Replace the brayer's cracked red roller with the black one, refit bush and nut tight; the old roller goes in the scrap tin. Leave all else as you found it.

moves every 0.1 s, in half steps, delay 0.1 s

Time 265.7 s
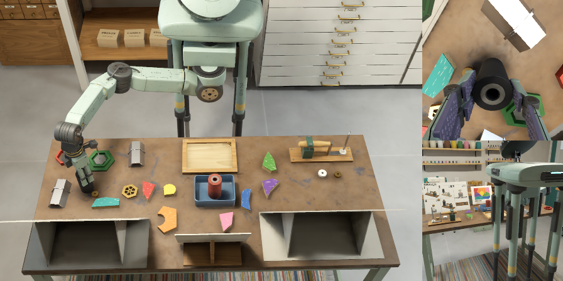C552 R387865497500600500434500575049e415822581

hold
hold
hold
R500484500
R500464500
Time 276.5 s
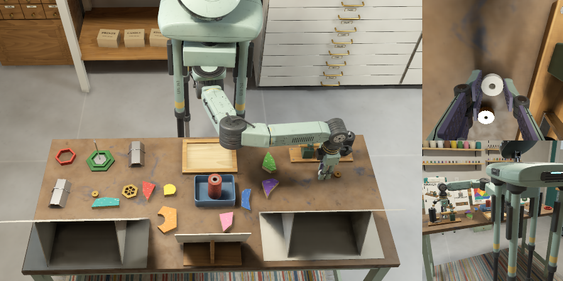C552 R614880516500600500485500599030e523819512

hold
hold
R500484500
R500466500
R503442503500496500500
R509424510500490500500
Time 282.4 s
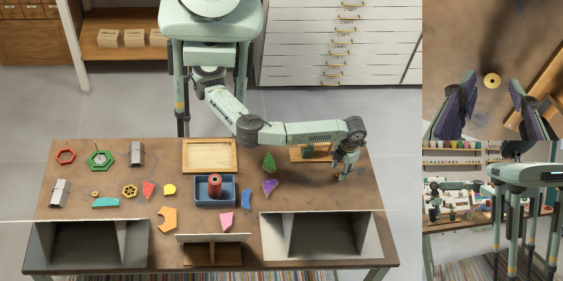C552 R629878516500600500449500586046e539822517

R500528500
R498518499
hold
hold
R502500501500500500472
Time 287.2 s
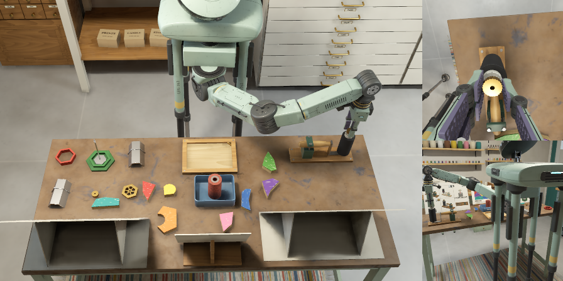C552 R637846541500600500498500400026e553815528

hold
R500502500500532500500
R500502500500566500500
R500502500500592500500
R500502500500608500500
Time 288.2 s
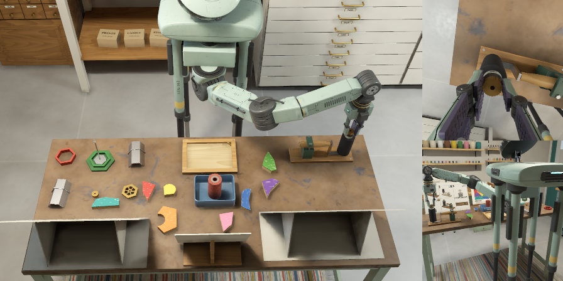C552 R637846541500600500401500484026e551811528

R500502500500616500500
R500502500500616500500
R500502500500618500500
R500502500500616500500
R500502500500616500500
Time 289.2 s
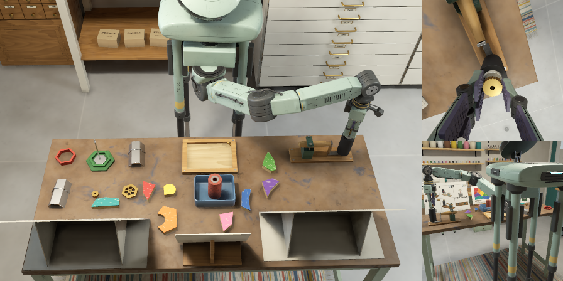C552 R637846541500600500542500591026e549804531

R500502500500618500500
R500502500500616500500e501504498
R500502500500616500500
R500502500500618500500e499496502
R500502500500618500500e501506498
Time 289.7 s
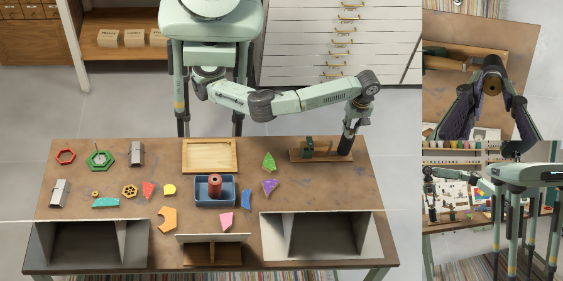C552 R637846541500600500600500505026e549804531

R500502500500618500500
R500502500500614500500
R500502500500600500500
R500502500500580500514
R500502500500546500508
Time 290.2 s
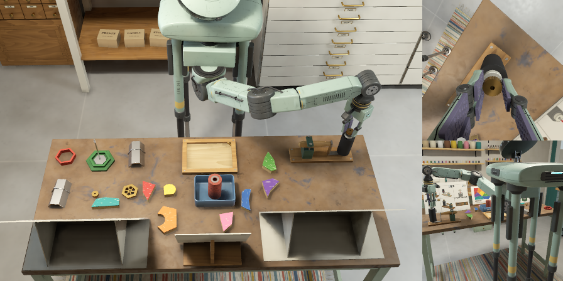C552 R637846541500600500558500419026e548802532

R500502500
hold
R500500500500494500500
R500500500500472500500
R500500500500442500500
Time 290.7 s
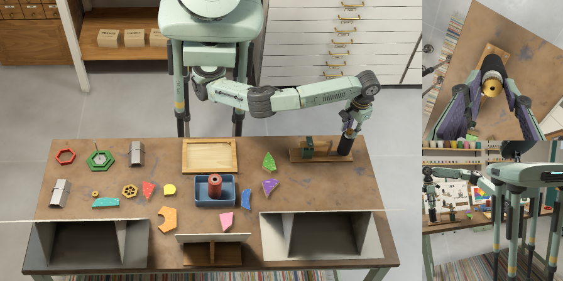C552 R637847541500600500550500414034e548801532

R500500500500416500500e505522489
R500500500500398500500
R500500500500392500500
R500500500500392500500
R500500500500388500500
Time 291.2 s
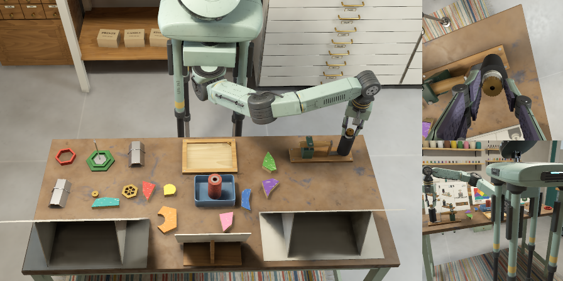C552 R637846541500600500598500481034e549805530

R500500500500390500500
R500500500500388500500
R500500500500392500500
R500500500500390500500
R500500500500392500500
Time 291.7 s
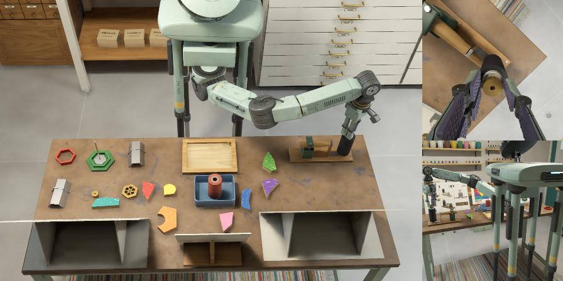C552 R637846541500600500567500574034e551810529

R500500500500390500500
R500500500500390500500
R500500500500392500500
R500500500500390500500
R500500500500390500500
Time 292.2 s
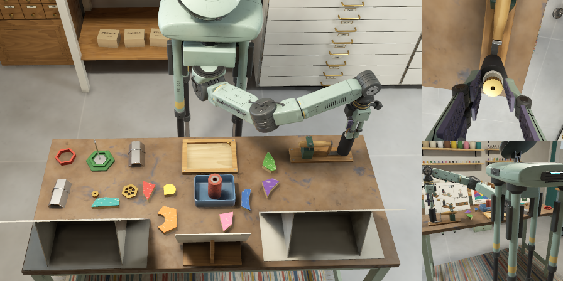C552 R637846541500600500472500596034e552813528

R500500500500390500500
R500500500500390500500e502500501
R500500500500390500500
R500500500500390500500
R500500500500390500500
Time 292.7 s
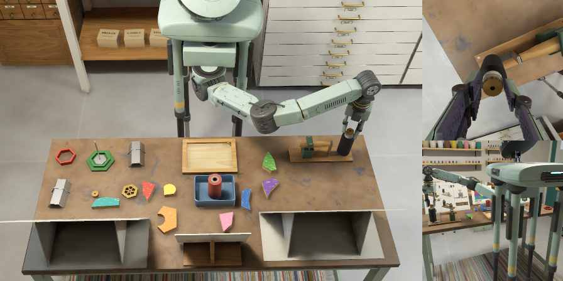C552 R637846541500600500404500526034e552815528

R502500501500390500500
R500500500500390500500e495486502
R500500500500406500500
R500498500500426500484
R500500500500458500500
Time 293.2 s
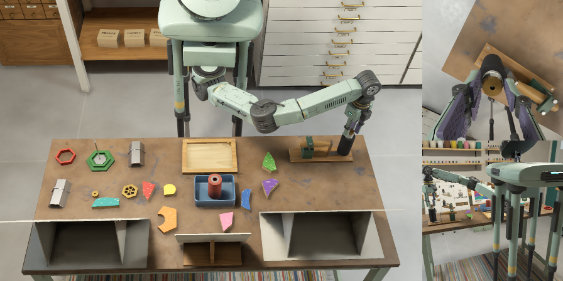C552 R637846541500600500422500437034e552814528

hold
hold
R500500500500500500500
hold
hold
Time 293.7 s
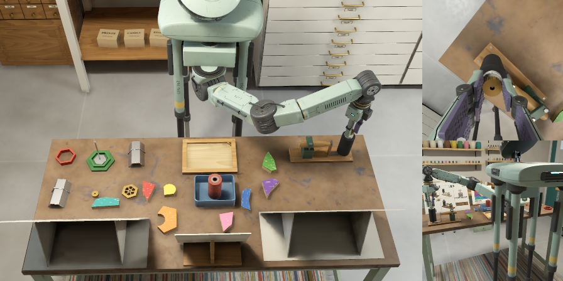C552 R637846541500600500430500428026e552815528

hold
R500500500500528500500
R500500500500560500500
R500500500500586500500
R500500500500600500500
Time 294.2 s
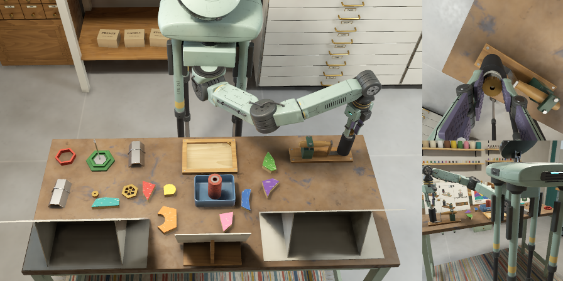C552 R637846541500600500412500452026e552814528

R500500500500608500500
R502500501500612500500
R502500501500610500500
R502500501500610500500
R502500501500612500500
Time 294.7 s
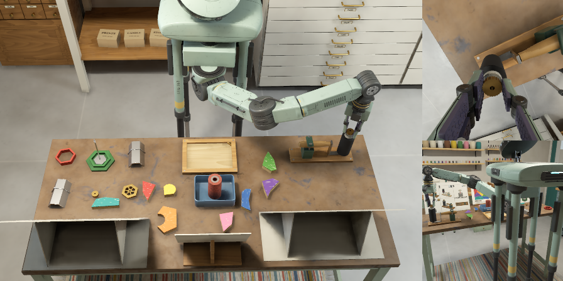C552 R637846541500600500412500548026e551811529

R502500501500610500500
R500500500500608500500
R501500498500610500500
R503500499500610500500
R503500499500610500500
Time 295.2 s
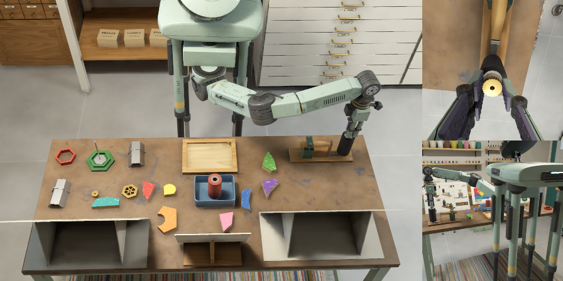C552 R637846541500600500496500600026e549806530

R501500498500610500500e498492504
R501500498500608500500
R501500498500612500500
R501500498500612500500e501504498
R501500498500612500500
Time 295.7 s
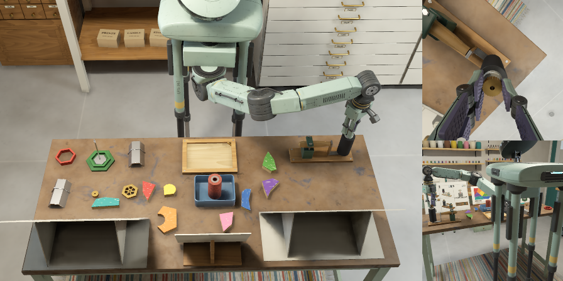C552 R637846541500600500583500556026e549803531

R501500498500610500500e500500500
R500500500500610500500e502506496
R500500500500610500500
R498500499500608500500
R498500499499606502500
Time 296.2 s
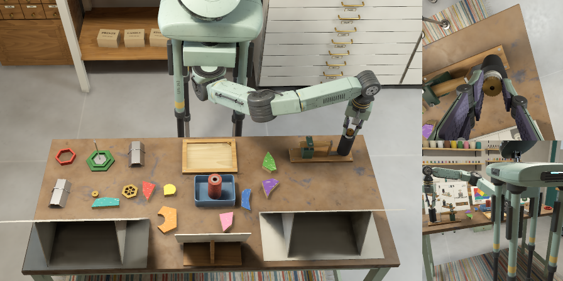C552 R637846541500600500590500457026e549804531

R498500499499592502500
R500500500500574500515
R500500500500542500508
hold
hold
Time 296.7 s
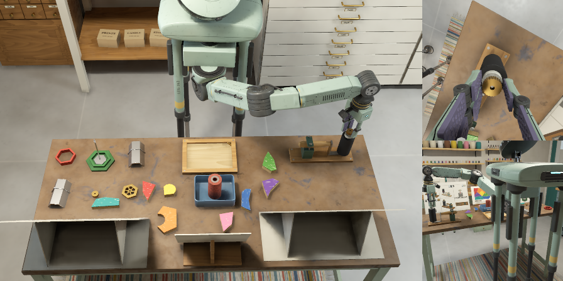C552 R637846541500600500546500411034e548800533

R500500500500494500500
R500500500500472500500
R498500499500444500500
R500500500500416500500
R500500500500398500500
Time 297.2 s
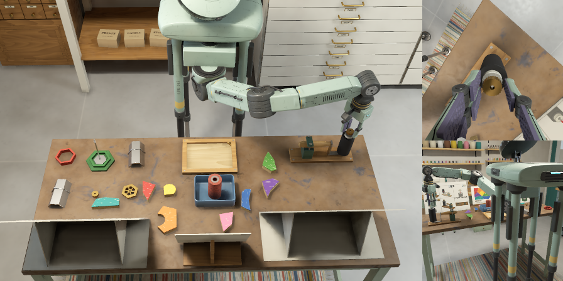C552 R637846541500600500570500429034e548801532

R500502500500392500500
R500500500500392500500
R500500500500392500500
R500500500498388499500
R499500502500390500500
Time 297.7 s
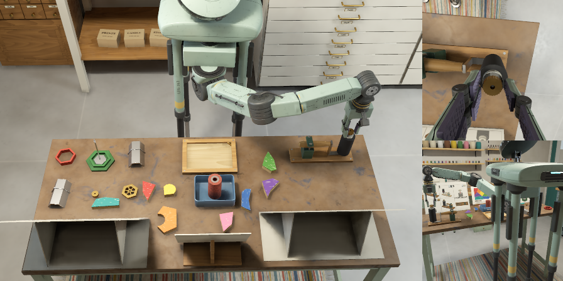C552 R637846541500600500598500521034e549806530

R500500500500390500500
R500500500500392500500
R500500500500390500500
R500500500498390499500
R500502500498392499500
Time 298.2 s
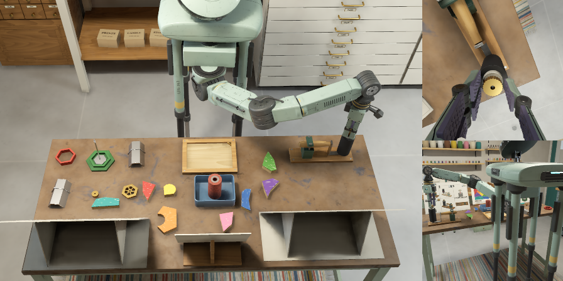C552 R637846541500600500532500595034e551810529

R500502500500392500500
R500500500500390500500
R500500500499390502500e509518499
R500500500499392502500
R502500501500390500500
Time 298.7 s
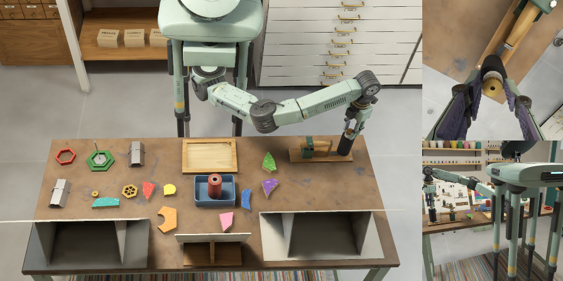C552 R637846541500600500436500577034e552814528

R500500500500388500500e497494501
R500500500500388500500
R500498500500392500500
R500500500500390500500
R500500500500390500500
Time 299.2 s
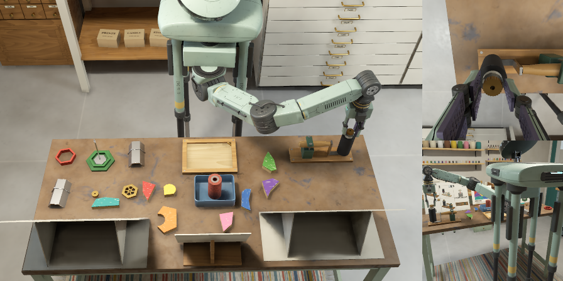C552 R637846541500600500401500485034e552815528

R500500500500408500500e497492501
R500500500500428500484e497482503
R500500500500460500500
hold
R500500500500498500500
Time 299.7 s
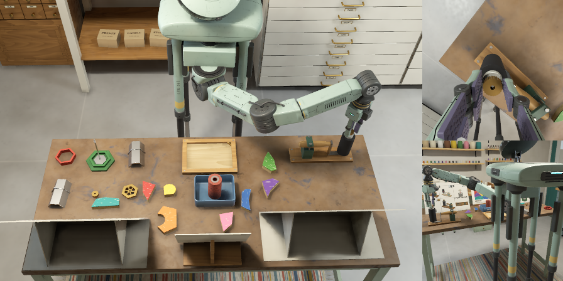C552 R637846541500600500430500429027e552814528

hold
hold
R500500500
hold
hold
R500500500500528500500
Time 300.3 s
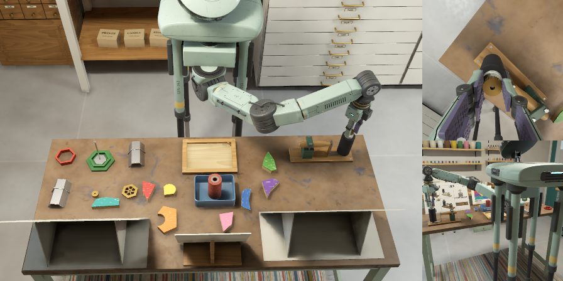C552 R637846541500600500430500429026e552814528

R500500500500560500500
R500500500500584500500
R500500500500602500500
R500500500500608500500
R500500500500608500500
